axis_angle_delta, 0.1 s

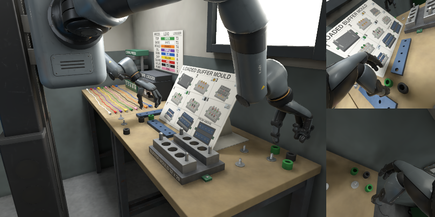R 621 -312 108, -1 0 -100, 99 -17 -1, 61, tips 17 7 123, 27 85 125, 6 86 125, -13 40 67. L 366 282 85, 3 -3 -100, -82 56 -4, 62, tips 17 -8 124, 27 -86 125, 6 -86 125, -13 -40 67. Base. Camera 56 -765 409, 33 89 -30, 94 -35 -3

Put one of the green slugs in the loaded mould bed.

right position: 0.0 0.0 0.0; thumb: 0.0 0.0 0.0; index: 0.0 0.0 0.0; middle: 0.0 0.1 0.0; ring: 0.0 0.0 0.0
left position: -0.3 1.4 -0.5; rotation: 0.68 -0.31 0.67 1.5; gripper: 6.1; thumb: 0.0 0.0 0.0; index: 0.0 0.0 0.0; ring: 0.0 0.0 0.0
base: 0.0 0.0 0.0
